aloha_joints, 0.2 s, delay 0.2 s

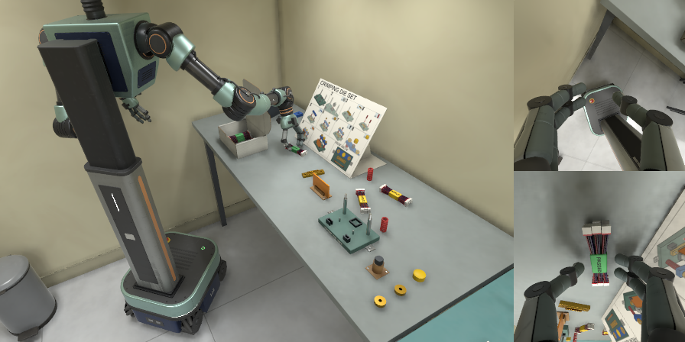R joints -1 45 75 30 -85 23, 357 -599 32, -16 -24 -96, 85 -52 0, 43, tips 0 -31 146, 12 30 146, -12 29 147. L joints -25 -2 134 16 -94 75, 329 161 125, 25 -30 -92, -31 -92 22, 38, tips 0 28 145, 12 -27 147, -12 -27 146. Torso joints 820. Base. Camera -941 -923 815, 77 31 -56, 32 -94 -9
[-0.442, -0.039, 2.340, 0.280, -1.635, 1.317, 0.30, 0.000, 0.028, 0.145, 0.012, -0.027, 0.147, -0.012, -0.027, 0.146, -0.015, 0.778, 1.310, 0.523, -1.485, 0.402, 0.34, 0.000, -0.031, 0.146, 0.012, 0.030, 0.146, -0.012, 0.029, 0.147, 0.820, 0.000, 0.000, 0.000]

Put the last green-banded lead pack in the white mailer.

[-0.442, -0.039, 2.340, 0.279, -1.635, 1.316, 0.30, 0.000, 0.028, 0.145, 0.012, -0.028, 0.147, -0.012, -0.027, 0.146, -0.008, 0.760, 1.272, 0.505, -1.454, 0.386, 0.23, 0.000, -0.023, 0.146, 0.012, 0.023, 0.146, -0.012, 0.021, 0.147, 0.820, 0.000, 0.000, 0.000]
